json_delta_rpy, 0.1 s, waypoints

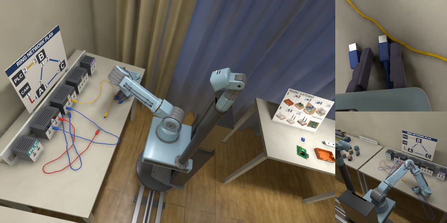R 483 -218 18, 50 65 -57, 79 -61 1, 28. Base. Camera 195 690 1105, -8 -63 -77, -96 -15 22

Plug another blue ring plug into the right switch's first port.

{"arm": {"position": {"x": 0.3, "y": -0.7, "z": -1.7}, "rotation": {"roll": 0.1, "pitch": 0.0, "yaw": -0.6}}, "base": {"forward": 0.1, "left": 0.2, "turn_left": 0.0}}
